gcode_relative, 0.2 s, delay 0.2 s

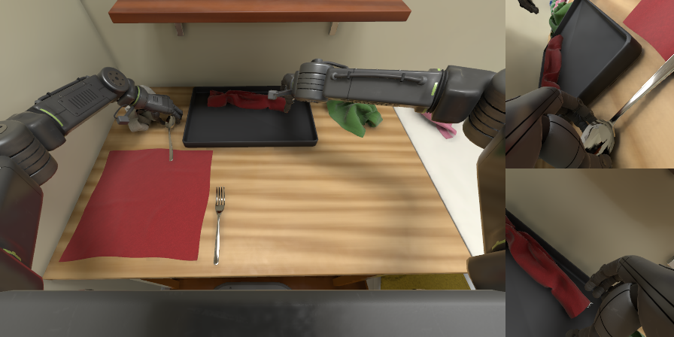R 633 -95 967, 21 7 -98, 98 3 21, 49, tips 12 8 104, 18 70 105, 3 70 105, -11 71 102, -23 73 91. L 648 277 867, 22 5 -97, -21 98 0, 33, tips 13 -15 105, 20 -61 106, 5 -61 105, -8 -34 55, -18 -33 50. Base. Head 0 57. Camera 125 1 1391, 54 0 -84, 0 -100 0

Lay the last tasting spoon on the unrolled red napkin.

T2 G91 G1 X0.0 Y0.0 Z0.0 A0.0 B0.0 C0.0 S18.3
T2 M100 (thumb) 0.0 -2.6 0.0
T2 M100 (index) 0.0 3.7 0.0
T2 M100 (middle) 0.0 3.0 0.1
